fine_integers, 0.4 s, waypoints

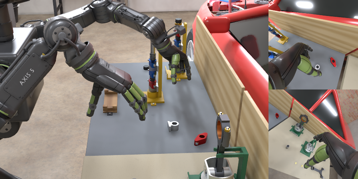R 398 -447 379, 0 0 -100, 100 0 0, 96, tips 15 -12 123, 21 106 124, 4 106 125, -13 107 122, -28 104 102. L 629 58 213, 15 -40 -90, -65 -73 22, 61, tips 15 5 124, 15 -98 125, 7 -44 75, -10 -41 66, -21 -39 60. Base. Camera 428 -1190 816, 2 89 -46, 100 -3 -2
39822,-44734,37867,-22196,-22187,3,9600,1493,-1205,12306,2112,10566,12423,394,10634,12532,-1255,10670,12162,-2815,10437,10222,62883,5840,21340,26137,-9287,3975,6051,1483,462,12435,1499,-9794,12516,652,-4384,7453,-967,-4059,6640,-2105,-3876,5985,0,0,0

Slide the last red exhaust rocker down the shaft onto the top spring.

39844,-44717,37856,-22195,-22193,7,9600,1492,-1200,12307,2113,10562,12425,393,10631,12533,-1256,10666,12164,-2816,10434,10224,66804,-3325,10381,26230,-10614,6129,6028,1488,452,12438,1514,-9836,12587,651,-4385,7464,-970,-4066,6641,-2080,-3869,5987,-7,10,1
